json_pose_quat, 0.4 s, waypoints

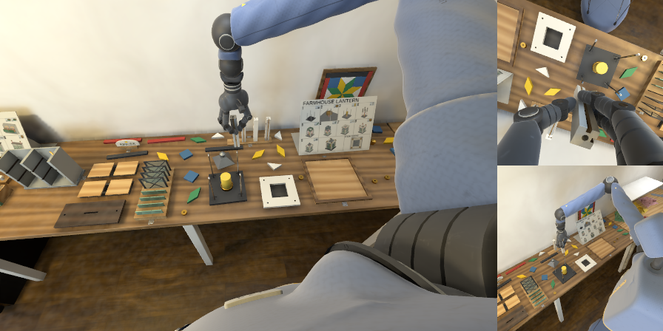R 757 -258 322, 1 -1 -100, 4 100 -1, 7, tips 0 -18 176, 15 5 176, -15 20 178. Base. Camera 127 -39 885, 58 -26 -77, -40 -91 0
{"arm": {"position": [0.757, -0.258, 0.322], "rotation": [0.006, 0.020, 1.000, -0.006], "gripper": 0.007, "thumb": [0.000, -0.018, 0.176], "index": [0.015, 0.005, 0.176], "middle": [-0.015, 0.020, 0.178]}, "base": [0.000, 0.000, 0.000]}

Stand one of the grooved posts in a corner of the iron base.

{"arm": {"position": [0.744, -0.255, 0.310], "rotation": [0.001, -0.006, 1.000, -0.004], "gripper": 0.000, "thumb": [0.000, -0.001, 0.169], "index": [0.015, -0.001, 0.174], "middle": [-0.015, 0.000, 0.170]}, "base": [0.000, 0.000, -0.001]}
